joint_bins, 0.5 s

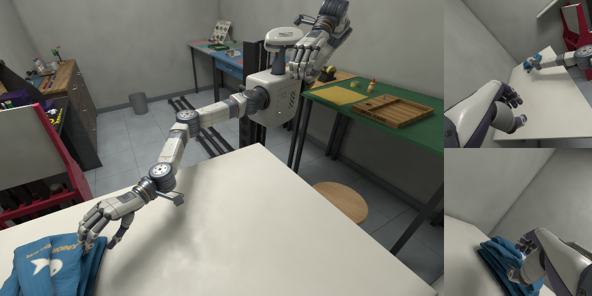R joints 77 95 -80 54 4 -34 89, 362 -995 888, 20 -75 -63, 17 -61 78, 45, tips 15 16 124, 21 75 125, 4 76 125, -12 77 121, -27 79 109. L joints 148 -14 -100 53 -19 55 165, 370 -306 1143, 5 -25 -97, -13 96 -25, 22, tips 15 -28 124, 21 -66 125, 4 -65 125, -13 -67 121, -28 -68 109. Torso joints 429. Base. Camera 777 -917 1362, -66 48 -58, 61 79 -5

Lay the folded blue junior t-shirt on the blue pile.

125 118 123 101 105 144 156 107 128 124 128 128 131 128 128 127 129 128 128 128 128 126 128 128 128 128 128 128 128 128 61 128 128 128 128 128 128 128 128 128 128 128 128 128 128 128 128 128 128 128
